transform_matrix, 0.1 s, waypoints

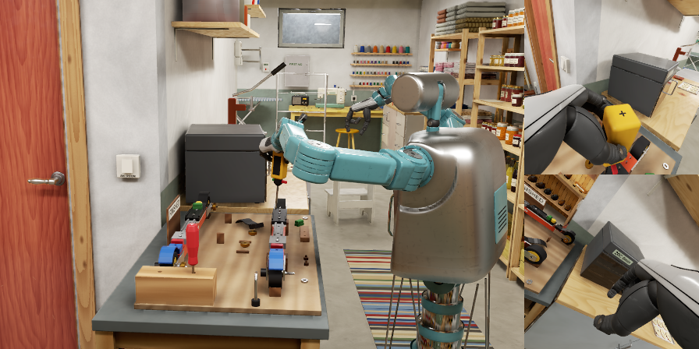R 460 -308 1218, 17 5 -98, 95 26 18, 21, tips 15 22 125, 15 72 126, 6 44 74. L 519 158 1168, 9 -75 -66, -99 -10 -2, 36, tips 9 -18 124, 25 -69 125, 8 -70 127. Base. Camera -410 1676 1495, 54 -82 -21, -84 -55 1
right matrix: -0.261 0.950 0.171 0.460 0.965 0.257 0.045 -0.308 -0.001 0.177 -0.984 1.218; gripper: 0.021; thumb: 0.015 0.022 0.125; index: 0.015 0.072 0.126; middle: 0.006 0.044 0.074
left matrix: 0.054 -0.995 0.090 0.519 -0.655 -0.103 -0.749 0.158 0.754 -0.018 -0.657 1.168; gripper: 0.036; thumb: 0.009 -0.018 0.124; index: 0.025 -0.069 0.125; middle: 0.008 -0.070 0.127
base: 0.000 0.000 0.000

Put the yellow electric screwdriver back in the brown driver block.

right matrix: -0.261 0.950 0.172 0.460 0.965 0.257 0.045 -0.307 -0.001 0.177 -0.984 1.217; gripper: 0.022; thumb: 0.016 0.021 0.125; index: 0.015 0.073 0.125
left matrix: 0.053 -0.995 0.089 0.519 -0.655 -0.102 -0.749 0.158 0.754 -0.019 -0.657 1.169; gripper: 0.022; thumb: 0.015 -0.038 0.120; index: 0.024 -0.060 0.123; middle: 0.007 -0.059 0.123
